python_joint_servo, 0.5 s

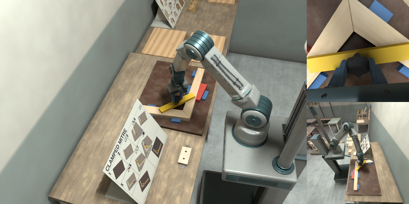R joints 13 42 -25 115 36 30 -12, 440 -254 93, 1 -1 -100, 79 61 0, 39. Torso joints 615. Base. Camera 274 906 1346, 17 -65 -74, -98 -20 -5
arm.servo_j([0.233, 0.737, -0.445, 2.010, 0.621, 0.520, -0.213])
arm.gripper.move(0.039)
torso.move(0.615)
base.move(0.000, 0.000, 0.000)

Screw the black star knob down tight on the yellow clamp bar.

arm.servo_j([0.019, 0.839, -0.719, 2.001, 0.901, 0.650, 0.705])
arm.gripper.move(0.029)
